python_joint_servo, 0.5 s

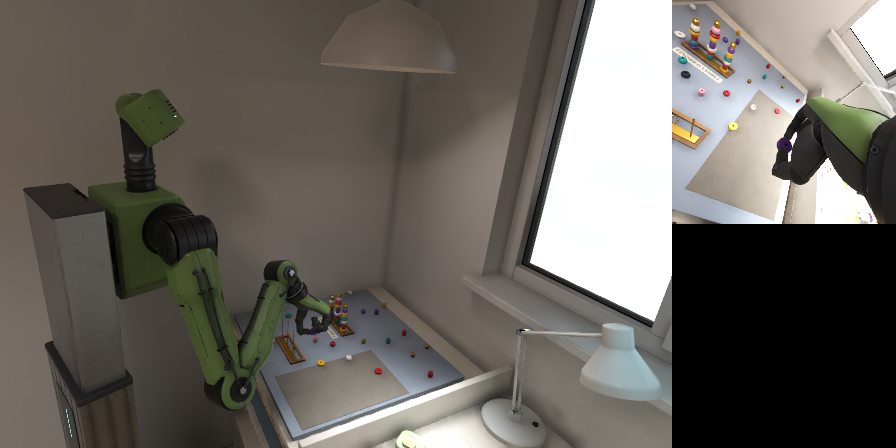R joints -2 22 143 -113 26, 373 -267 951, -9 -11 -99, 92 -38 -4, 8, tips 18 30 107, 18 62 109, 6 44 67, -10 41 59. Torso joints 736. Base. Camera -307 -947 1624, 69 64 -33, 69 -72 7
arm.servo_j([-0.034, 0.380, 2.497, -1.965, 0.455])
arm.gripper.move(0.008)
arm.move_thumb(0.018, 0.030, 0.107)
arm.move_index(0.018, 0.062, 0.109)
arm.move_middle(0.006, 0.044, 0.067)
arm.move_ring(-0.010, 0.041, 0.059)
torso.move(0.736)
base.move(0.000, 0.000, 0.000)

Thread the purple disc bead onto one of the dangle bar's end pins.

arm.servo_j([-0.032, 0.375, 2.496, -1.961, 0.445])
arm.gripper.move(0.005)
arm.move_thumb(0.018, 0.031, 0.105)
arm.move_index(0.018, 0.058, 0.107)
arm.move_ring(-0.010, 0.041, 0.060)
base.move(0.000, 0.000, 0.234)
